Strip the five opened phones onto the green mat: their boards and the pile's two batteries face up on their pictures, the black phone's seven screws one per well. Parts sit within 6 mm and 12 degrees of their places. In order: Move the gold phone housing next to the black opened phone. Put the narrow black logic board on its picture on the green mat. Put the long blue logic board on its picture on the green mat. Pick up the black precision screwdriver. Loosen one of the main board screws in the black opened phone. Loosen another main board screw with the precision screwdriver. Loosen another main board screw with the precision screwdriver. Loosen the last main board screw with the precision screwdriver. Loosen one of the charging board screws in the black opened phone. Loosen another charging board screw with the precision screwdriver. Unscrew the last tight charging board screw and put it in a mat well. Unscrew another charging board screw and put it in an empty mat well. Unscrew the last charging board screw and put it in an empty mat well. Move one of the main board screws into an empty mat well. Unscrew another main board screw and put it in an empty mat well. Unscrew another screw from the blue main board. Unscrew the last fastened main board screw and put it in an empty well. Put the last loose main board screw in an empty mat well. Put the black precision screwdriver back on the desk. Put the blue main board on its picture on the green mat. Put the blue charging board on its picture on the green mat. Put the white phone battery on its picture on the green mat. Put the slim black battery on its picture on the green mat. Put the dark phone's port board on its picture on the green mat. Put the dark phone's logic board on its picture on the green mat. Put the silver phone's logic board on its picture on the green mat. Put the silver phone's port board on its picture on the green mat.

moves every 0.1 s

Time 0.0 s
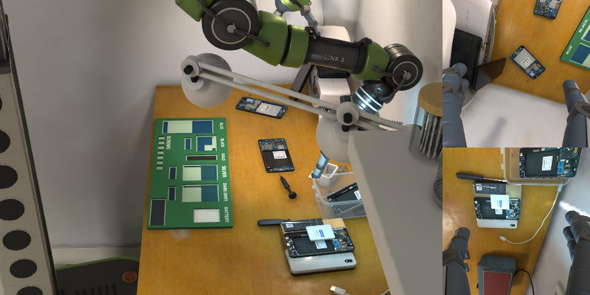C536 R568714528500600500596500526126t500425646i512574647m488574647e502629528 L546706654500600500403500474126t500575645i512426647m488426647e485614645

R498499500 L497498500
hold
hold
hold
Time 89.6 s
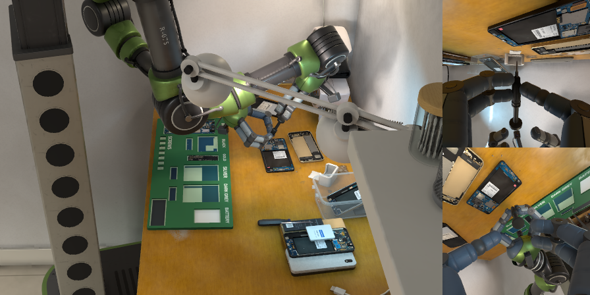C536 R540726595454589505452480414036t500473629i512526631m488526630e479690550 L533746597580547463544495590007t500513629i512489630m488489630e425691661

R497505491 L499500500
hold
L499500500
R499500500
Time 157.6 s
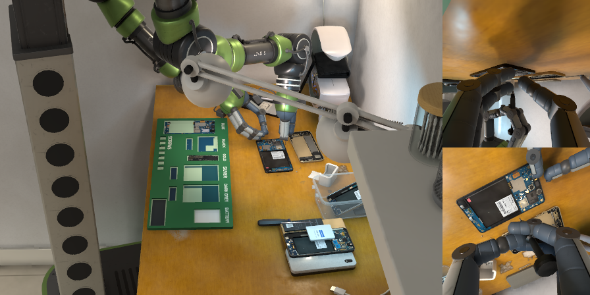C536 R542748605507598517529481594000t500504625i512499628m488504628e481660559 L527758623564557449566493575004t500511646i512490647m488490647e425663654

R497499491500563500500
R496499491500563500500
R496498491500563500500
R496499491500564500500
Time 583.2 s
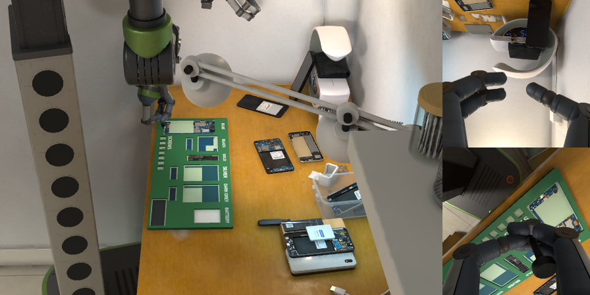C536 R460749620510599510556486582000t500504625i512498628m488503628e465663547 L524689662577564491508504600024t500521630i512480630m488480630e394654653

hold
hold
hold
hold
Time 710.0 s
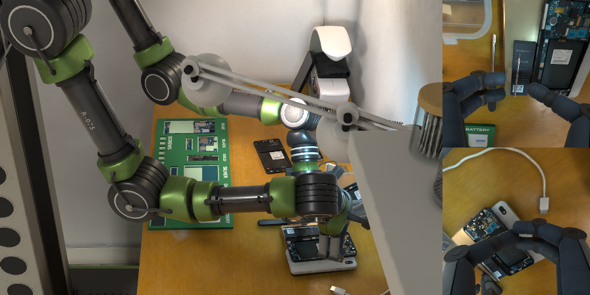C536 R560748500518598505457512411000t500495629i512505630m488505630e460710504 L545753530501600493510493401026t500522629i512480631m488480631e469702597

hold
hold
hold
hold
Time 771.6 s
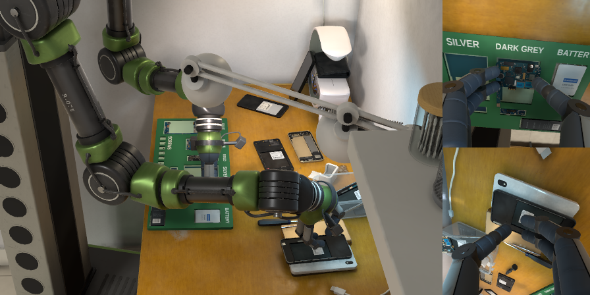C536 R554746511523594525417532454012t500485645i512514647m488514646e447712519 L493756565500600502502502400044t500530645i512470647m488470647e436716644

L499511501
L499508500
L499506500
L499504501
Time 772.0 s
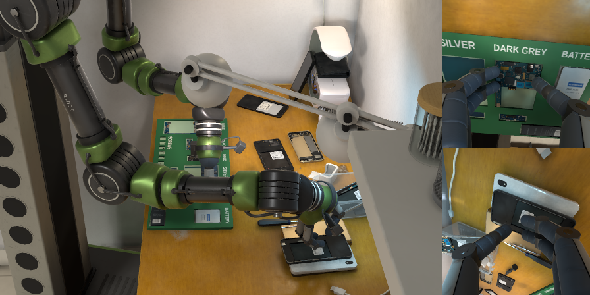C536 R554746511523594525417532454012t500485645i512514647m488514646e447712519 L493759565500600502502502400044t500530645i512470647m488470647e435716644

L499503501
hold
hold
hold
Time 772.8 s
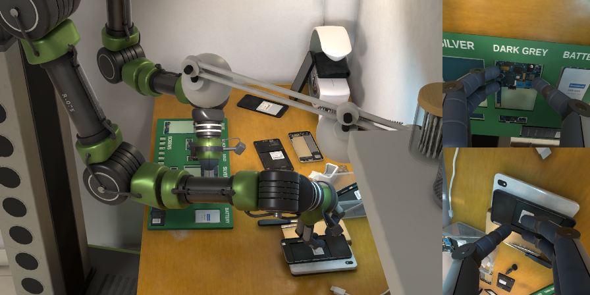C536 R554746511523594525417532454012t500485645i512514647m488514646e447712519 L493759565500600502502502400044t500531645i512469647m488469646e435716644

hold
Lt500503500
L499498500i500498500
L499494500
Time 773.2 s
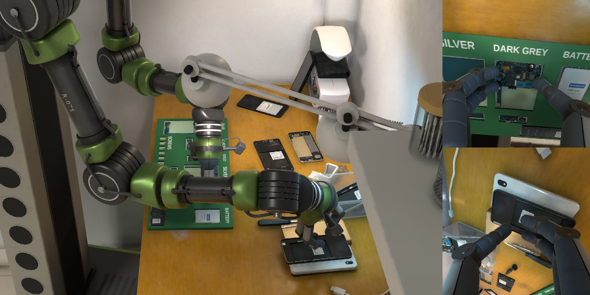C536 R554746511523594525417532454012t500485645i512514647m488514646e447712519 L493759565500600502502502400048t500533645i512468647m488468647e435716644

L499487500t500503501
L499478500t500501500
L499477501
L500484501t500499500
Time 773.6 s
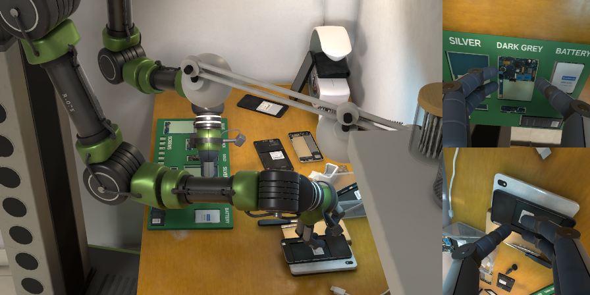C536 R554746511523594525417532454012t500485645i512514647m488514646e447712519 L493753565500600502501502400050t500534645i512467647m488468647e436716644

hold
hold
L499499500
hold
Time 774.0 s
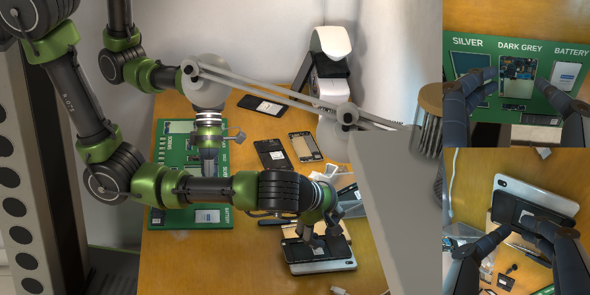C536 R554746511523594525417532454012t500485645i512514647m488514646e447712519 L493752565500600502502502400049t500534646i512467647m488468647e436716643

R498499500 L501499500t500499500i500501500m500501500
R492499500500502500500 L512495499500499498500
R484499500499504500500 L526491498500498496500
R476500501499506499500 L543486496500497494500
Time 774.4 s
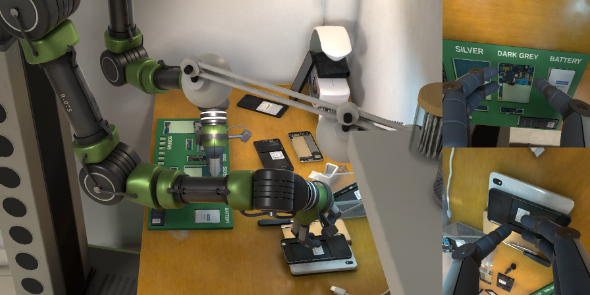C536 R551746511523594524416532457012t500485645i512514647m488514646e444712520 L499750565502600502503502400048t500533646i512468647m488469647e437716641

R470500501498508499500 L555483495500497492500
R466500501499509499500 L562480494500496491500
R465499500498509499500 L564480494500496490500
R464499500499509500500 L565480494500496490500
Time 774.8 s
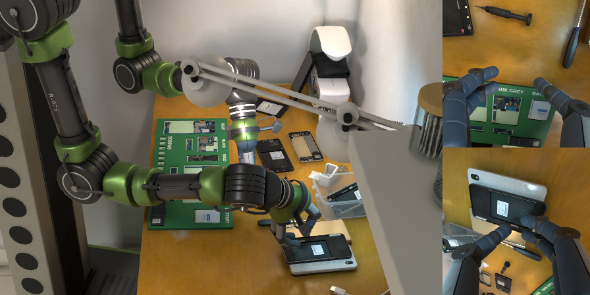C536 R540746510527594519412532465012t500485645i512514647m488514646e432715524 L520744562512599502507501400048t500533646i512468647m488469647e447716632

R464499500498509500500 L565481494500496490500
R464499501499509500500 L566483494500495489500
R465500501498509500500 L566486494501495488500
R465500500499509499500 L566489494501495488500
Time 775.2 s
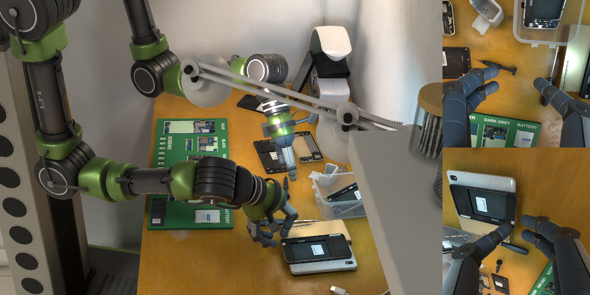C536 R528746510529595515409532474012t500485645i512514647m488514646e419717529 L543739560524597504513501401048t500533646i512468647m488469647e460714624

R465500500498509499500 L566492494501497489500
R464499500498510500500 L567495494500497490500
R465499501498509500500 L567499495501498490500
R465499501498509500500 L568502496501498490500
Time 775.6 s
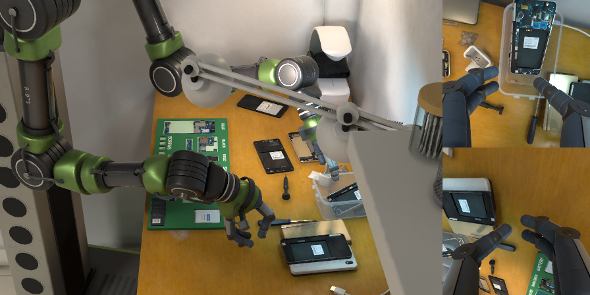C536 R517746510531595510407532483012t500485645i512514647m488514646e406716535 L566737558535594506516500401048t500533646i512468647m488469647e472709618

R466500501499509500500 L565505496501499490500
R471500500499508500500 L555506496500499491500
R478499500499506500500 L540506497500499493500
R487499500 L522504499
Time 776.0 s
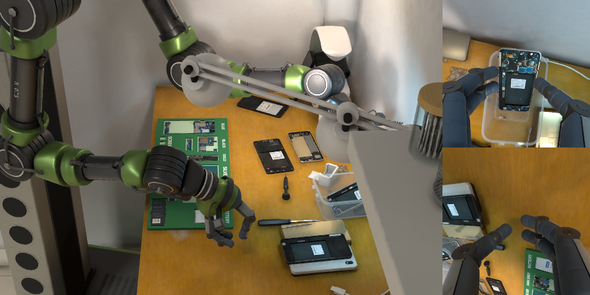C536 R507746510532595506406532491012t500485645i512514647m488514646e396713540 L584739557543590507518500402048t500533646i512468647m488469647e483703613

L510501500
R497500501 L502500500500500499500
hold
hold
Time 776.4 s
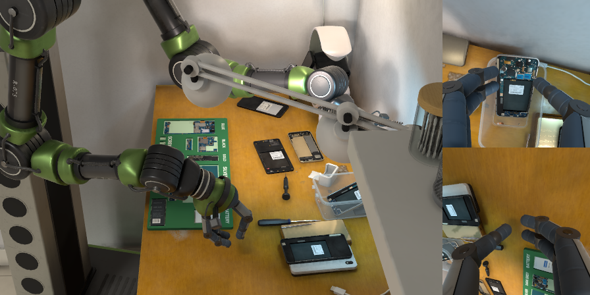C536 R506746510531595505406532492012t500485645i512514647m488514646e394713540 L586740557544590508518500402048t500533646i512468647m488469647e484702613

hold
hold
L502505501
L504511502500500499500
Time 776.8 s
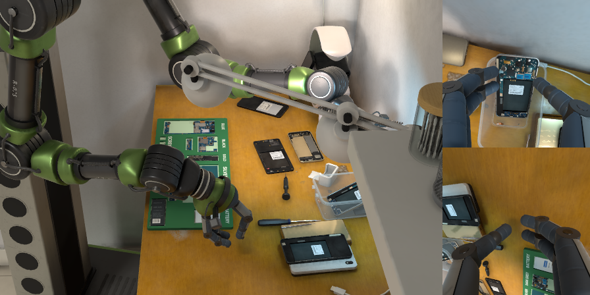C536 R506746510531595505406532492012t500485645i512514647m488514646e394713540 L586741557544590508518500402048t500533646i512468647m488469647e484702613

L506515503
L505514503
L504510502
L503507501
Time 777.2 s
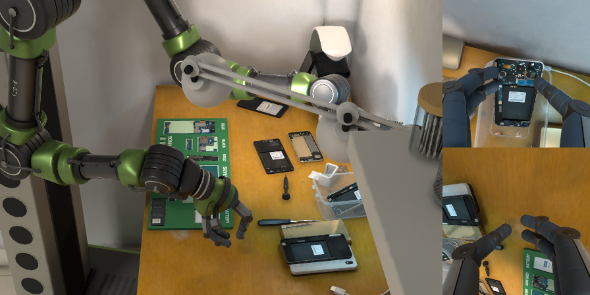C536 R506746510531595505406532492012t500485645i512514647m488514646e394713540 L588745557544589508518499402048t500533646i512468647m488469647e485702613

L502505501
L502505501
hold
hold
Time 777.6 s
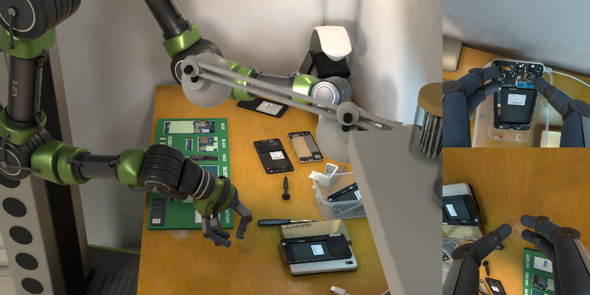C536 R506746510531595505406532492012t500485645i512514647m488514646e394713540 L589746557545589508518499402047t500532645i512468646m488469647e486701613

Lm500499500
hold
hold
Lt500501500
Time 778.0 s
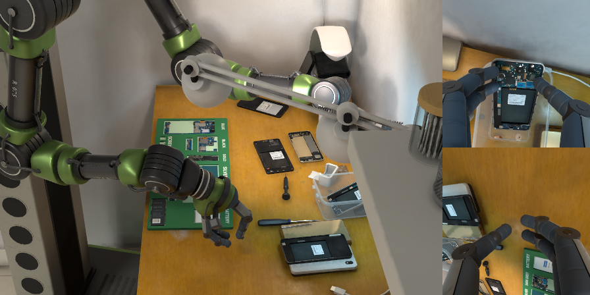C536 R506746510531595505406532492012t500485645i512514647m488514646e394713540 L589747557545589507518499402047t500532645i512468646m488469647e486701613

L500502501
hold
hold
hold
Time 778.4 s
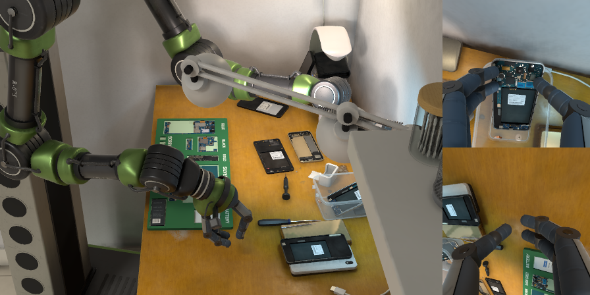C536 R506746510531595505406532492012t500485645i512514647m488514646e394713540 L589747557545589508518499402047t500532645i512468646m488469646e486701613

hold
Lt500496500i500505500m500504500
Lm500505500
Lt500496500i500505500
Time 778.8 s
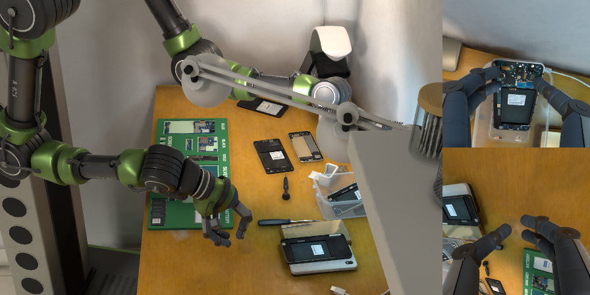C536 R506746510531595505406532492012t500485645i512514647m488514646e394713540 L589746557545589508518499402045t500532645i512471647m488470647e486701613

Lt500499500i500501500m500501500
Lt500486497i500510498m500510498
Lt500474491i500519494m500519494
Lt500467486i500525491m500525492
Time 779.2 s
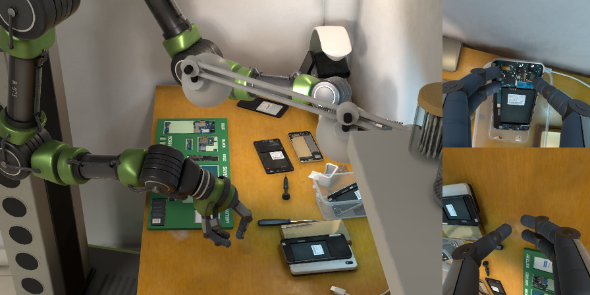C536 R506746510531595505406532492012t500485645i512514647m488514646e394713540 L589746557545589508518499402044t500531645i512471647m488470646e486701613

Li500525492
hold
Lt500468487
hold
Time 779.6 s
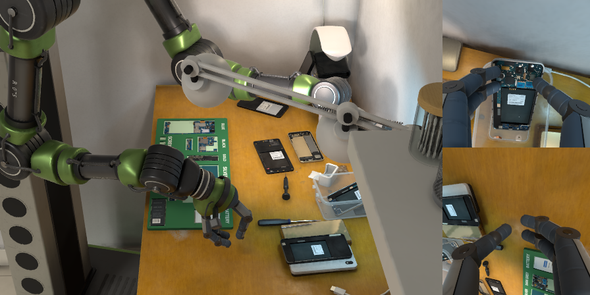C536 R506746510531595505406532492012t500485645i512514647m488514646e394713540 L589747557545589508518500402044t500531645i512470647m488470646e486701612

hold
L499500502
L498498502
L498495501
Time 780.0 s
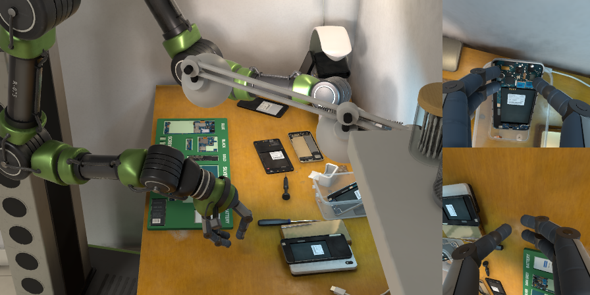C536 R506746510531595505406532492012t500485645i512514647m488514646e394713540 L589746557544589508518500402044t500531645i512470647m488470647e486701613

L498492501
L498489500
L497486500
L498482500
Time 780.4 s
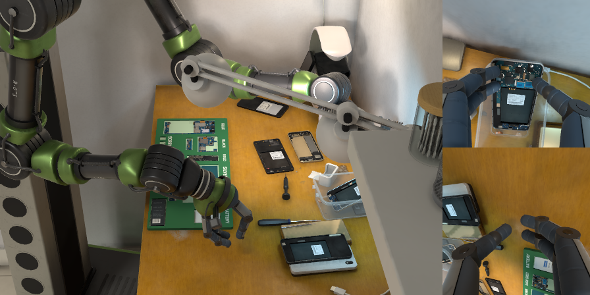C536 R506746510531595505406532492012t500485645i512514647m488514646e394713540 L589743557545589508518499402044t500531645i512470647m488470647e486702613

L498478500
L498475500
L498473500
L498473500
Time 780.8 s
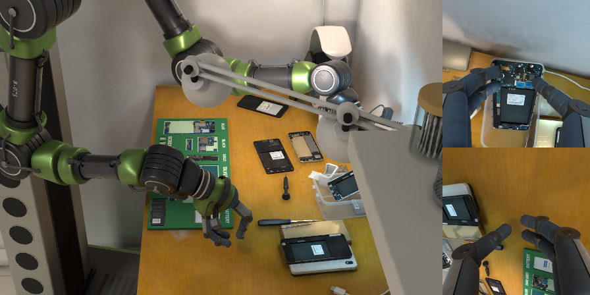C536 R506746510531595505406532492012t500485645i512514647m488514646e394713540 L588735557545589508518499402044t500531645i512470647m488470647e486701612

L498475501
L498482501
hold
L499496501
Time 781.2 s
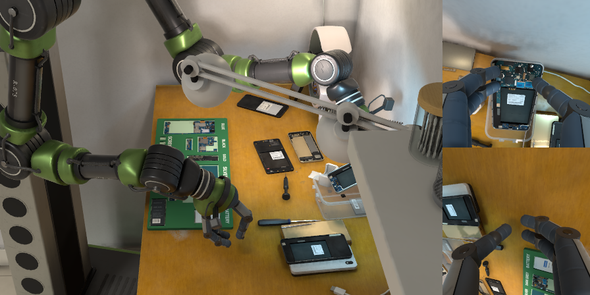C536 R506746510531595505406532492012t500485645i512514647m488514646e394713540 L588730557545589508518499402044t500531645i512470647m488470647e487701612

hold
hold
hold
R499499502 L498490500
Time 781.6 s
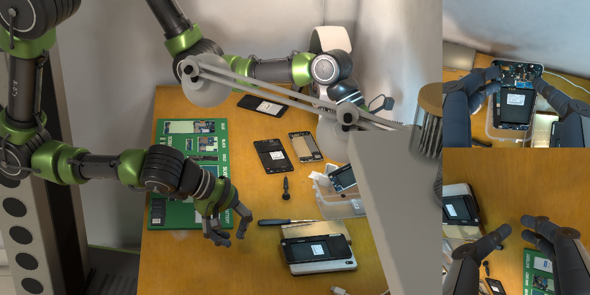C536 R506746510531595505406532492012t500485645i512514647m488514646e394713540 L588730557544589508518499402044t500531645i512470647m488470647e487701612

R499499503500501499500 L493483498
R498499504500502499500 L478484491500502502500
R498499505 L461494484500504505500
R497498506499502499500 L447505479500505507500
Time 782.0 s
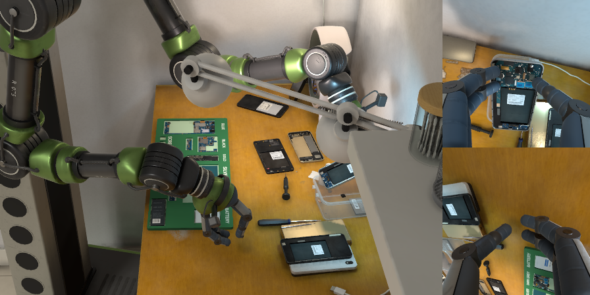C536 R506746511532595505406532493012t500485645i512514647m488514646e393712540 L580726554542590506515500401044t500531645i512470647m488470647e485701611

R497498507499502499500 L441512477500505508500
R497498506 L439515476501505508500
R498499506500502499500 L438516476501506508500
R498499506500502500500 L439518474501506508500
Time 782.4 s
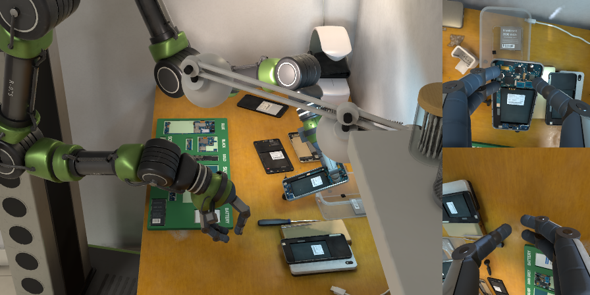C536 R506746513533594503406533495012t500485645i512514647m488514646e390712540 L559731545534594505509502400044t500531645i512470647m488470647e476706611

R498499507500502500500 L440519474501506509500
R498498507499502499500 L442521472501506510500
R498498507499502499500 L444524470501506511500
R497498506499502499500 L447526468500506512500
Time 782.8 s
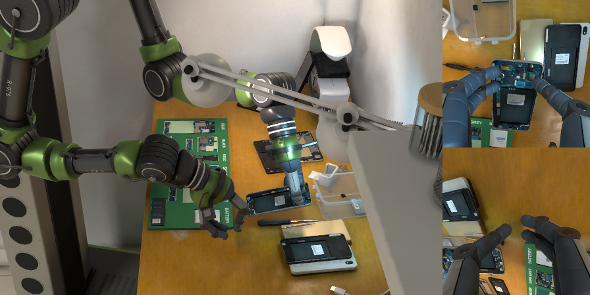C536 R505745515534594502406534497012t500485645i512514647m488514646e388711539 L539739535524597504501504400044t500531645i512470647m488470647e469708610

R497498506500502499500 L450529466499505513500
R497498506500502499500 L454532464499504514500
R498499506500502499500 L458533464498504515500
R498499506 L466528468498503513500
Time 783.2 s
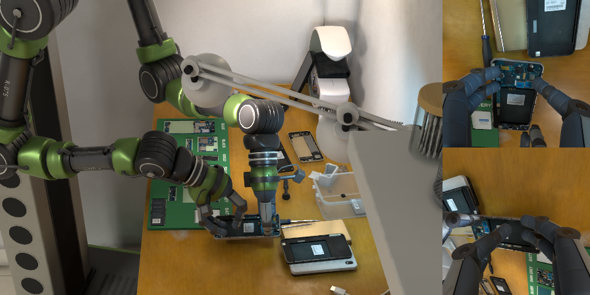C536 R504745517535594501406535499012t500485645i512514647m488514646e386710538 L524750523508600503496503400044t500531645i512470647m488470647e467708606

R498499504499501500500 L475522476499502510500
R498499503 L486513486499501506500
R499499502
hold
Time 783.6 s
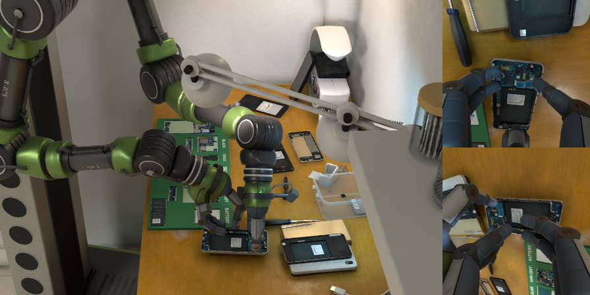C536 R504745518534594500406534500012t500486645i512514647m488514646e385710538 L519754518501600502494502400044t500531645i512470647m488470647e467706603

hold
Rt500499500
hold
R501503501 L498501501
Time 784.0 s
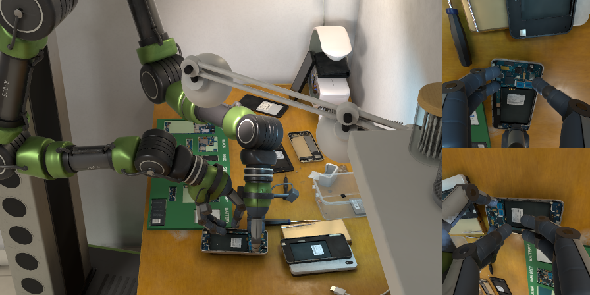C536 R504745518534594500406534500011t500486645i512514647m488514646e385710538 L519754518500600501494501400044t500531645i512470647m488470647e467706603

R502510501 L498505501
R504517501 L498508501501501500500
R504521501t500498500 L498509501
R505522501 L499509501
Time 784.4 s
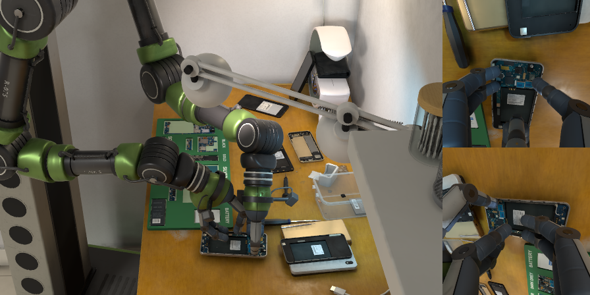C536 R505751518535594500406535500013t500485645i512514647m488514646e385710537 L519757518500600502494502400044t500531645i512470647m488470647e468706603

R504521501t500499501 L499507502
R503519501 L499505501
R501516501t500501500 L499504501
R500511501
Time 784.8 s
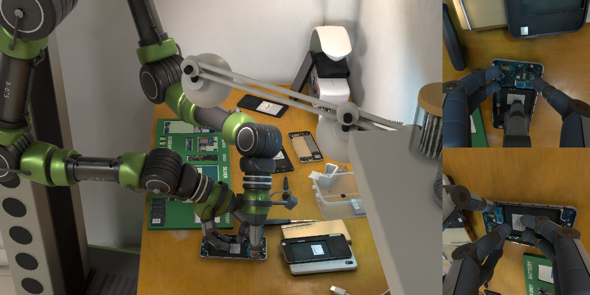C536 R507757518534594500406534500013t500484646i512514647m488514646e386711537 L518760518500600502494502400044t500531645i512470647m488470647e467706603

hold
hold
hold
hold
